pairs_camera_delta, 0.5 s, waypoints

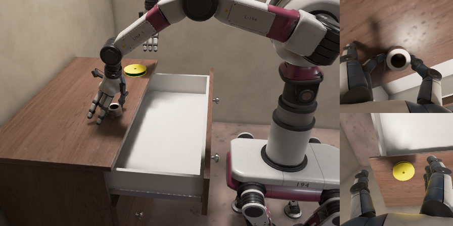R -74 -322 1330, 2 83 55, -15 55 -82, 126, tips 0 -76 145, 23 74 147, 0 74 147, -23 74 147. L -209 -17 1083, -12 77 63, 61 -44 66, 50, tips 0 37 145, 23 -89 140, 0 -31 146, -23 -89 140. Camera 755, -2 -84 -55

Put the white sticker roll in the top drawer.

R: position x=+0 y=+0 z=+0 thumb thumb_x=+0 thumb_y=+0 thumb_z=+0 index index_x=+0 index_y=+0 index_z=+0 middle middle_x=+0 middle_y=+0 middle_z=+0 ring ring_x=+0 ring_y=-1 ring_z=+0 | L: position x=+15 y=-34 z=-22 rotation rx=+0.0 ry=+0.8 rz=+0.5 grip=-15 thumb thumb_x=+0 thumb_y=-14 thumb_z=-3 index index_x=+0 index_y=+4 index_z=+3 middle middle_x=+0 middle_y=+19 middle_z=-5 ring ring_x=+0 ring_y=+4 ring_z=+3
